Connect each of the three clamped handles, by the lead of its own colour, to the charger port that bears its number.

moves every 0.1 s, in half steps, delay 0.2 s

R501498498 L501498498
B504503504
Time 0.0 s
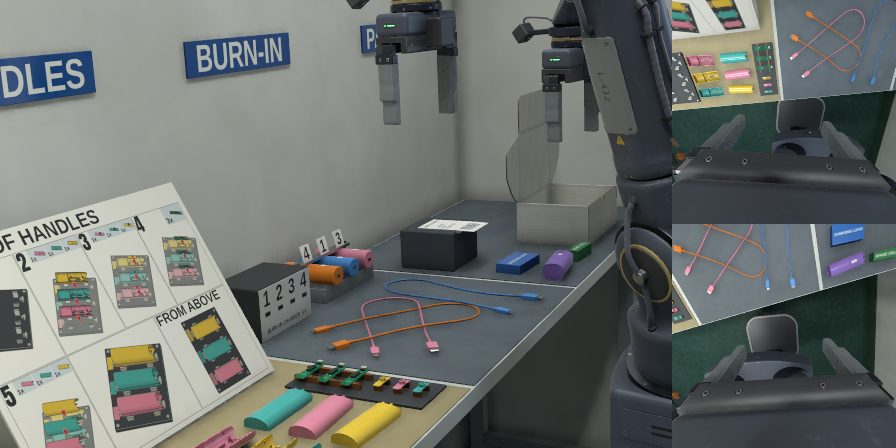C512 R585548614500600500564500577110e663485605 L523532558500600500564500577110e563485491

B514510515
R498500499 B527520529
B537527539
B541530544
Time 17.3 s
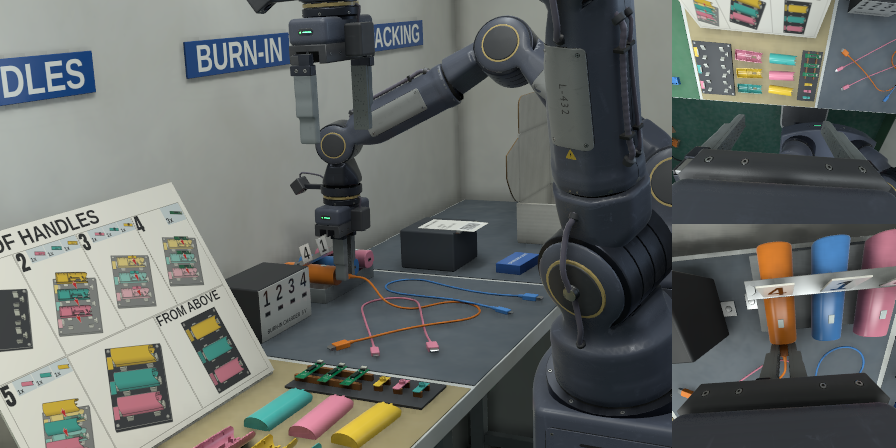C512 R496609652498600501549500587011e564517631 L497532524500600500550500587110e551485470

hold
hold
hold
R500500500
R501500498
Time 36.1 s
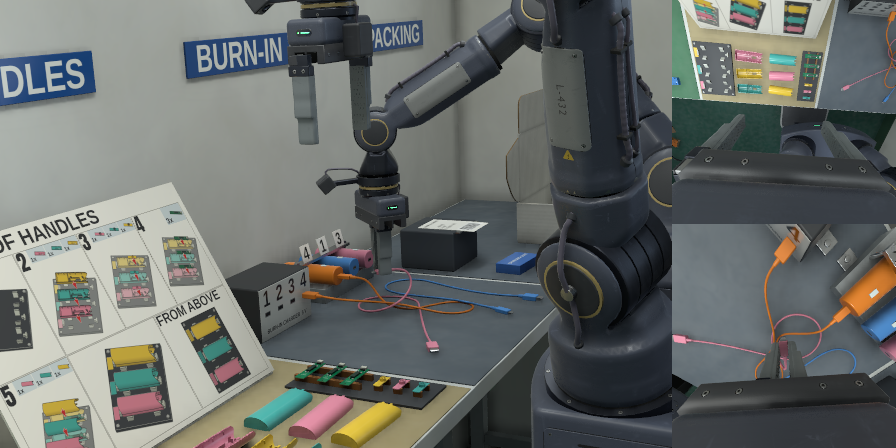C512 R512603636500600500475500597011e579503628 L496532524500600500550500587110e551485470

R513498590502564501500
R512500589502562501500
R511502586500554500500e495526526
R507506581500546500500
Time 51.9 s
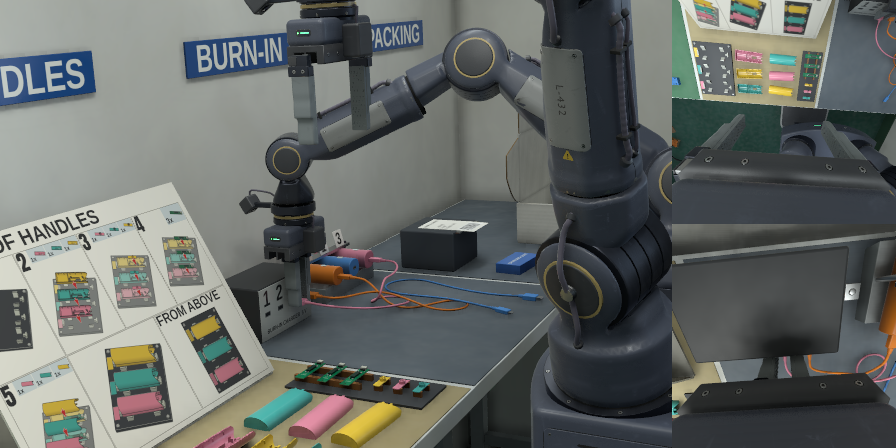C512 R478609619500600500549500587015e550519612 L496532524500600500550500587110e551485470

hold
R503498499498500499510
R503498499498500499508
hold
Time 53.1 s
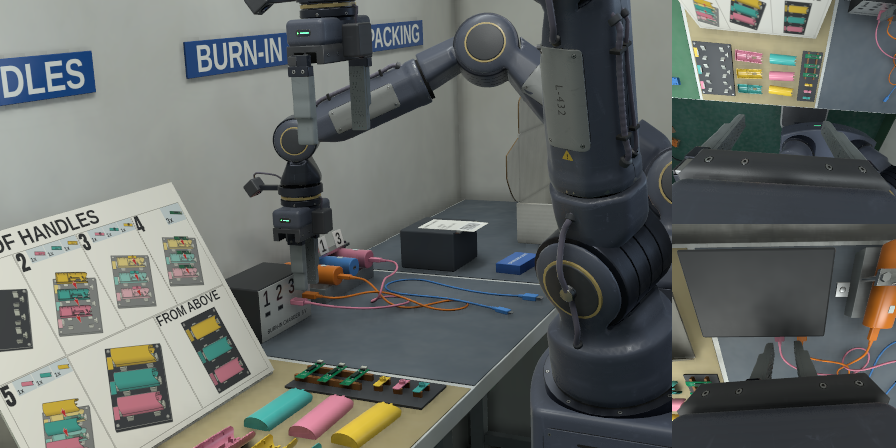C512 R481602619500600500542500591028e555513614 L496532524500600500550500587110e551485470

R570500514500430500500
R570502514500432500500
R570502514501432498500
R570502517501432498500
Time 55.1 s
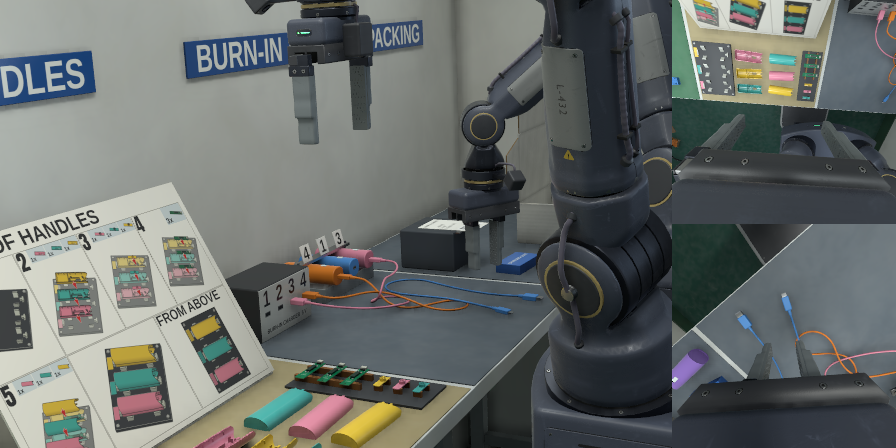C512 R555603635499600501417500444033e614493628 L496532524500600500550500587110e551485470

R553520510500466500500
R538514508500482500500
R524510504
R513504501
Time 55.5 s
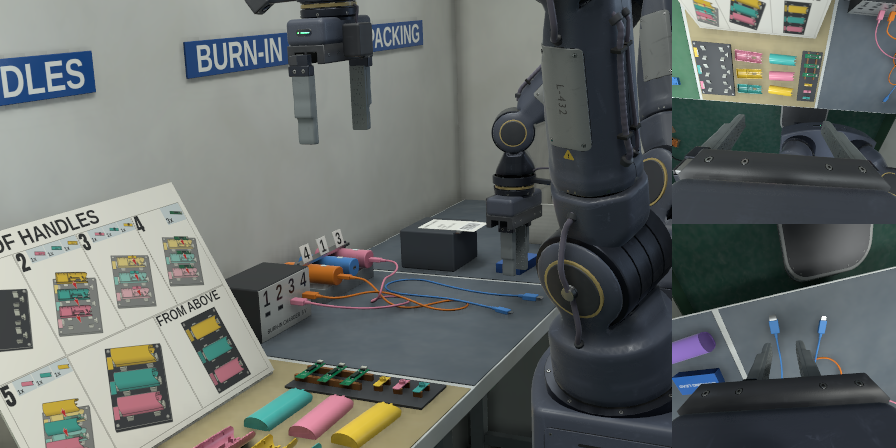C512 R568607637499600500442500418033e621492625 L496532524500600500550500587110e551485470

R507502500
hold
hold
hold
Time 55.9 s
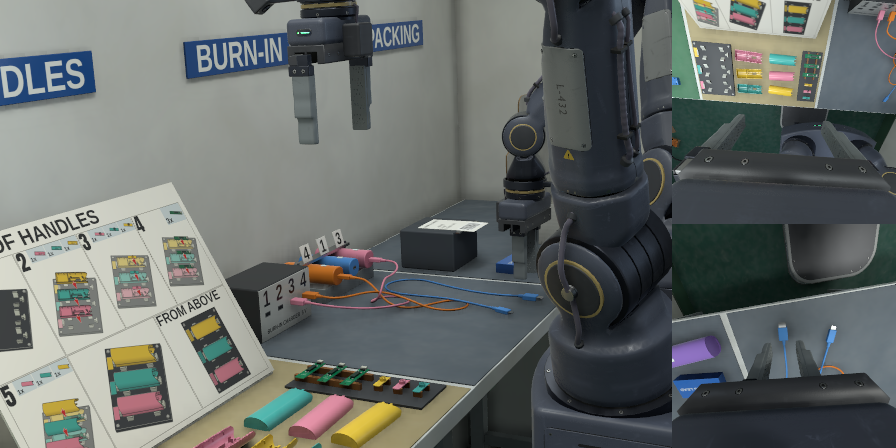C512 R571609638499600500444500417033e622491625 L496532524500600500550500587110e551485470

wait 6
R504506498500500500494
R505514496
R506524494501500498500
R508532495
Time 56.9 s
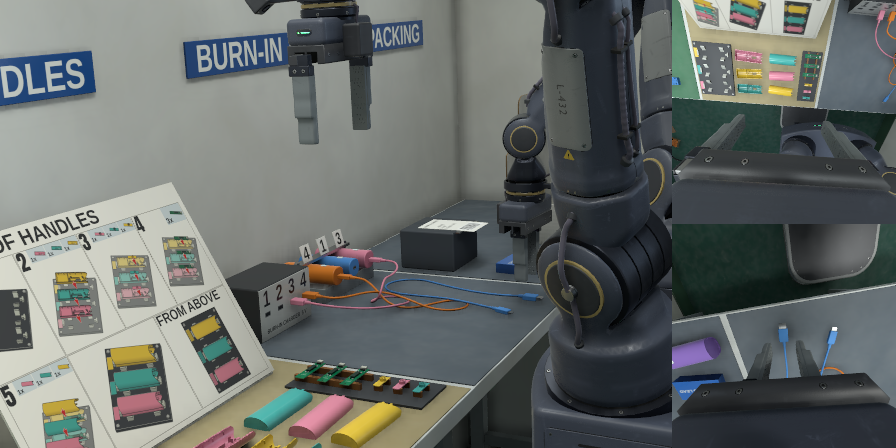C512 R571609638499600500444500417033e622492625 L496532524500600500550500587110e551485470

R507532497
R504526498
R503518499
R501510498
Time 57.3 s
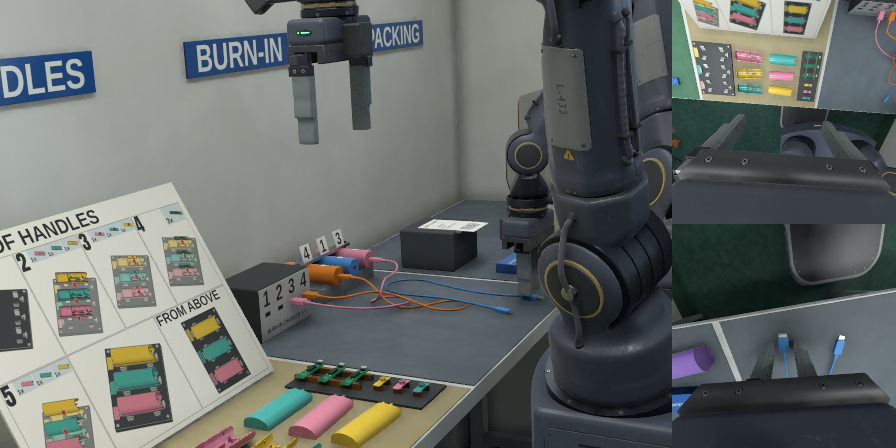C512 R572616637500600501444500417027e619494630 L496532524500600500550500587110e551485470

R501504498
hold
hold
R501498498500500500472
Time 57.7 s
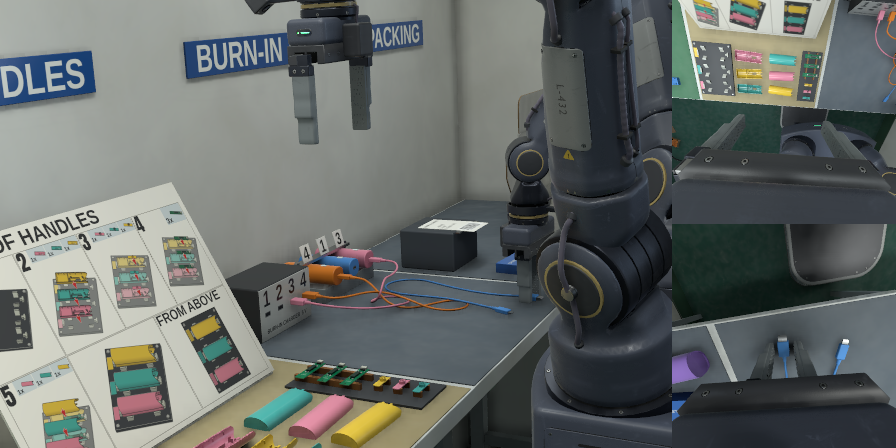C512 R572619637500600501444500417027e617496632 L496532524500600500550500587110e551485470

hold
hold
hold
hold
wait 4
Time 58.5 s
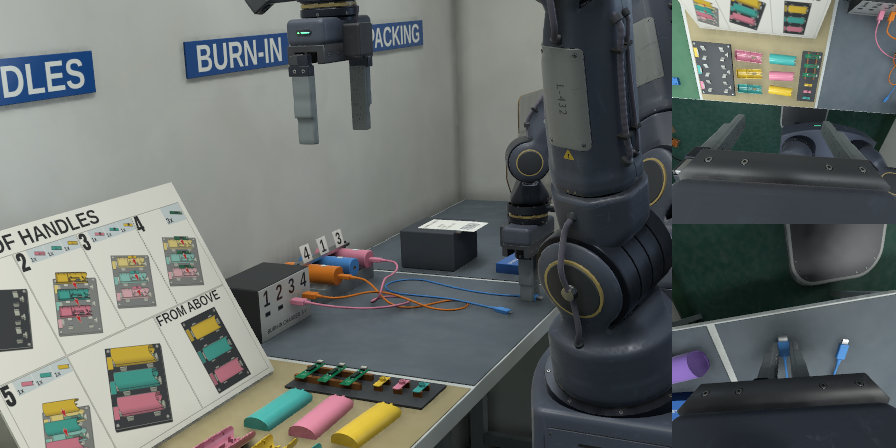C512 R572618637500600500444500417015e617496632 L496532524500600500550500587110e551485470

hold
R498490499
R497478498
R493460496500506500500
R487446491500518500500
R474442488500536500500
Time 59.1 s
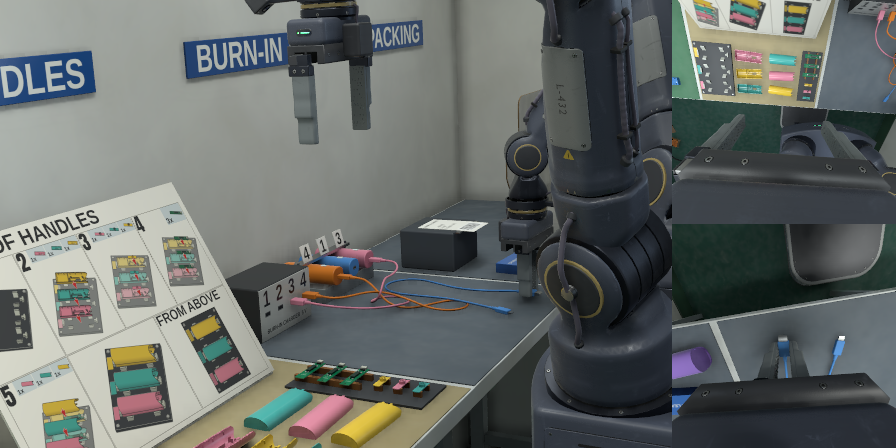C512 R572616637500600501444501417015e618495630 L496532524500600500550500587110e551485470

R460450484498552499500
R446466477498560499500
R438482471500564500500
R433492471500566500500
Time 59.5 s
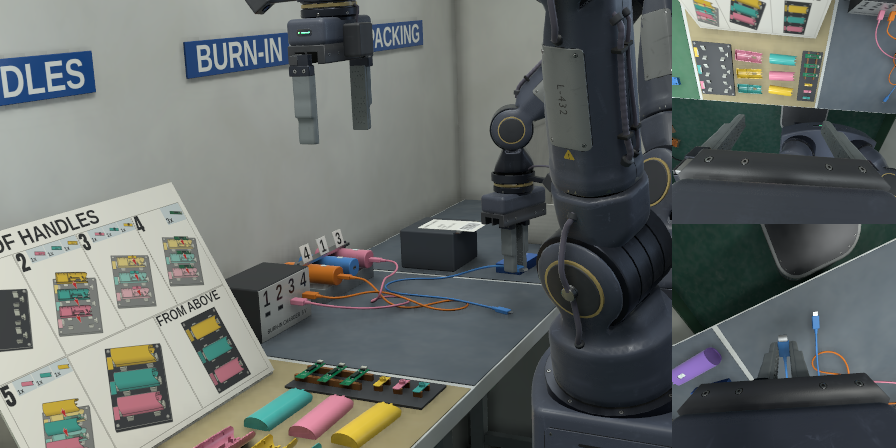C512 R565604634501600500421501438015e620491624 L496532524500600500550500587110e551485470

R430496471499568502500
R431498470501568503500
R431500470502568501500
R431500470500566500500
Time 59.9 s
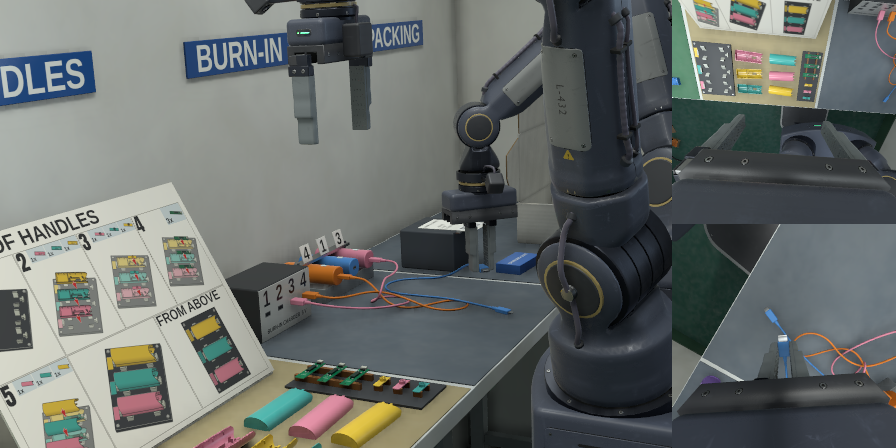C512 R551603629501600499403501477015e610493627 L496532524500600500550500587110e551485470

R431500470499566502500
R431498470499568502500e441516500
R431498470500568500500
R430498471500568500500
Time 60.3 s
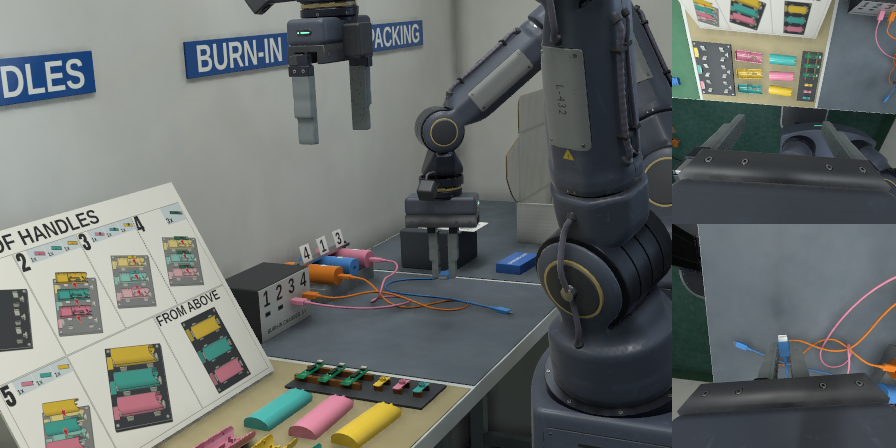C512 R534603622500600499406500533015e597496628 L496532524500600500550500587110e551485470

R429498470500570500500
R433498471502566501500
R433500471501566503500
R431500470501568503500
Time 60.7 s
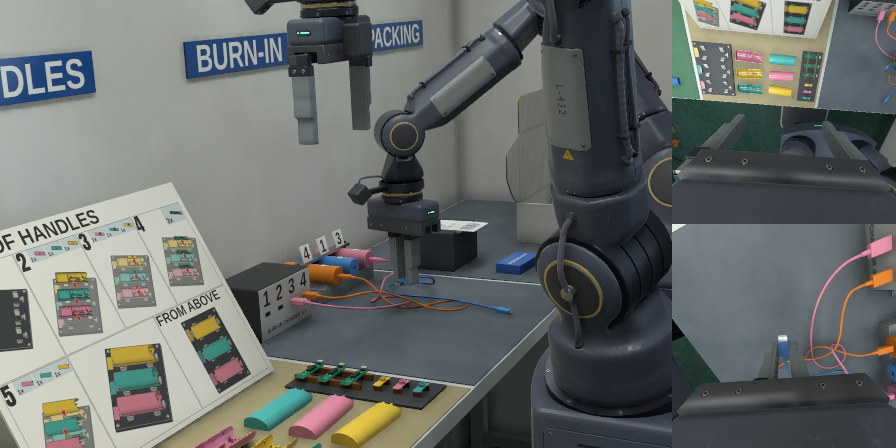C512 R520603617500600499430501571015e583499626 L496532524500600500550500587110e551485470

R430498471499568502500
R430498471500566500500
R431498470500566500500
R433498471502566501500
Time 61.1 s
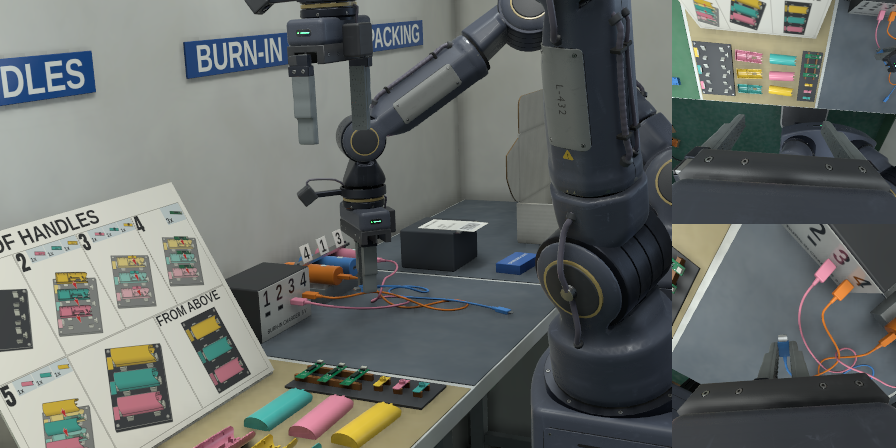C512 R503603610499600500479500598015e571502619 L496532524500600500550500587110e551485470

R432500473501566503500
R430502471501562503500
R432504473500554500500
R438516481500536500500
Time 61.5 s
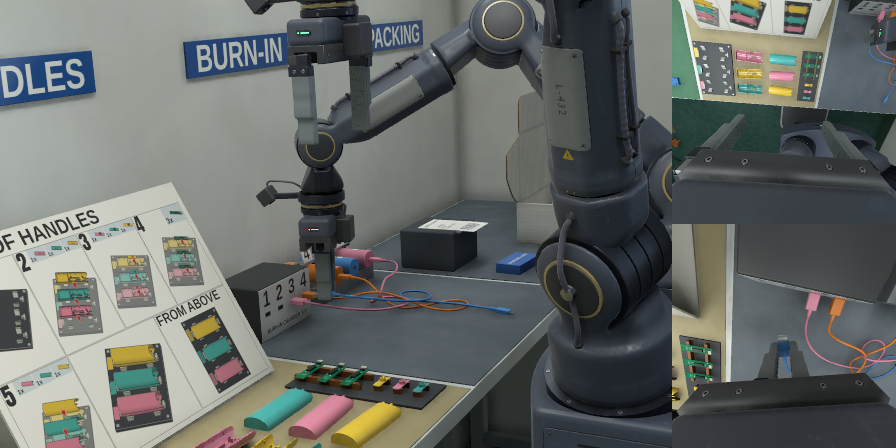C512 R487603603499600500528500596015e559508610 L496532524500600500550500587110e551485470

R451528492501516503500
R468526498
R486516500
R496508502
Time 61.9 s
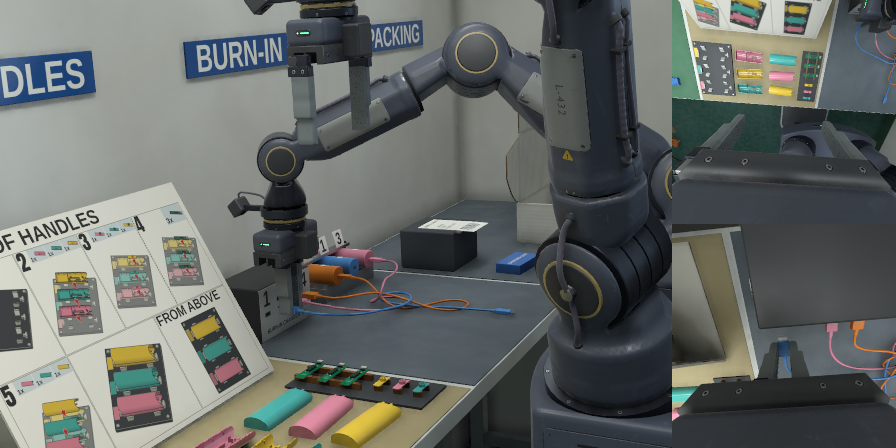C512 R474607600499600501549499587015e548517603 L496532524500600500550500587110e551485470

R499504502
hold
hold
hold
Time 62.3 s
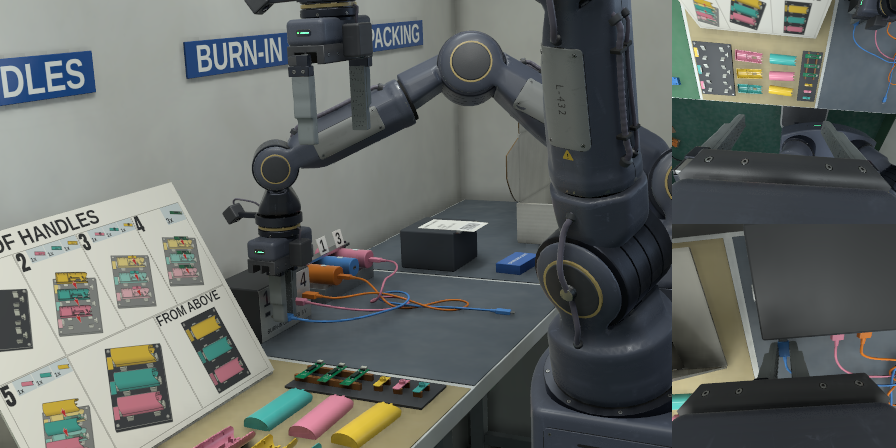C512 R473609600499600501549500587015e546520603 L496532524500600500550500587110e551485470

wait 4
R503498502
hold
hold
hold
R502498501
R500498504
R497498505
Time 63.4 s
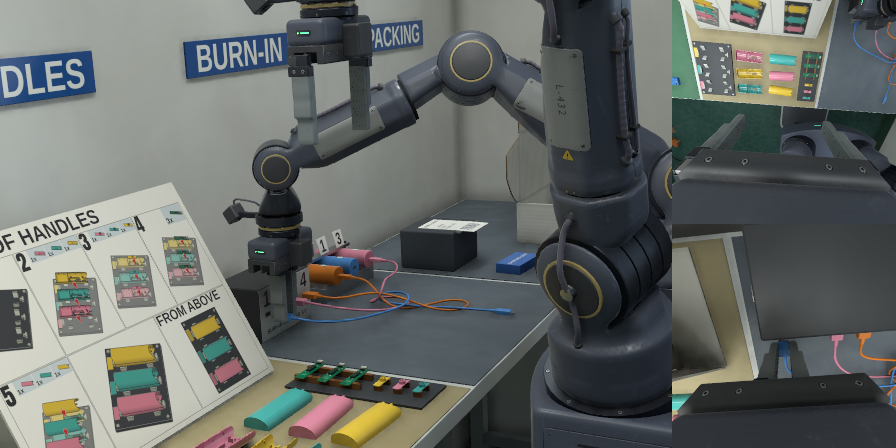C512 R473609601499600501549500587015e546520603 L496532524500600500550500587110e551485470

R497498505
R496498507
R494498506
R492498505
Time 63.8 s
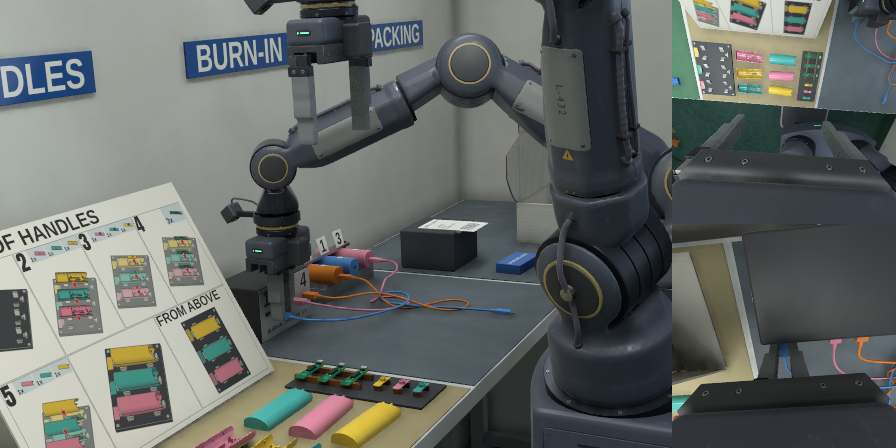C512 R472609602499600501549500587015e546521603 L496532524500600500550500587110e551485470

R492500505
R491498506
R489498510
R486498510
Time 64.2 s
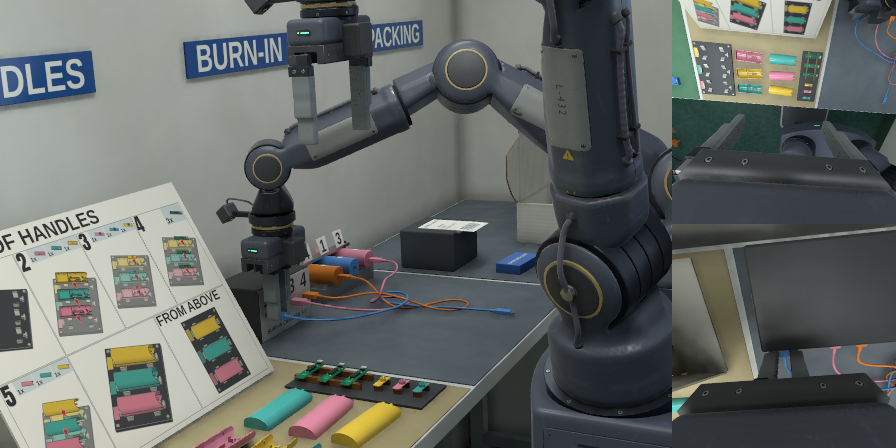C512 R470609602499600501549500587015e544523603 L496532524500600500550500587110e551485470

R485498512
R481498514
R477498516
R477500516
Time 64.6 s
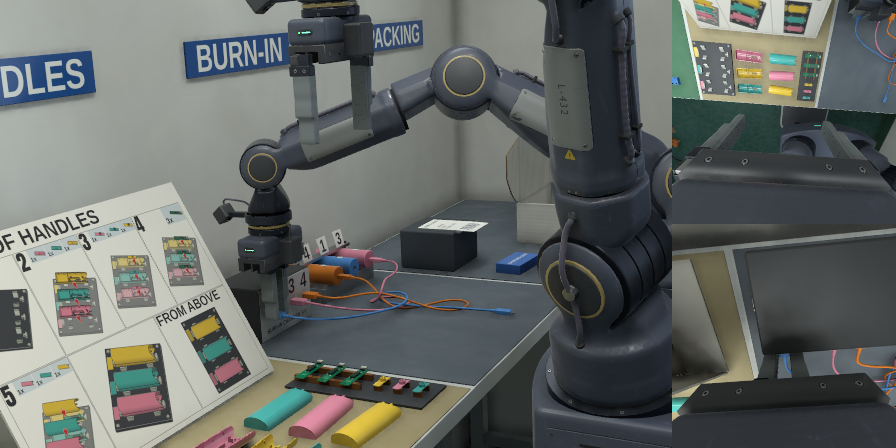C512 R470609603501600500549500587015e543525603 L497532524500600500550500587110e551485470

R502500501500500500500
hold
hold
hold
